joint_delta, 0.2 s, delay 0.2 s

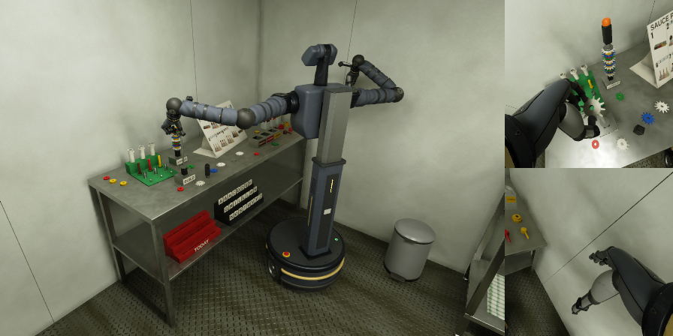R joints 108 98 -63 133 -95 108 -123, 330 -430 1184, 0 0 -100, 87 -50 0, 96, tips 15 -12 123, 21 106 124, 4 106 125, -13 107 122, -28 104 102. L joints 91 127 -79 63 117 -80 -27, 124 763 1072, 12 -31 -94, -87 -50 5, 20, tips 18 -23 107, 17 -70 107, 6 -45 62, -10 -43 55, -22 -42 51. Torso joints 700. Base. Camera -1304 966 1613, 82 -35 -46, -38 -92 2

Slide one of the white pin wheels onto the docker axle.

R500501500500500499499500t500500500 L516508469527498518510485t499494498i500504498m500500501r500500500l501501500 B500500500
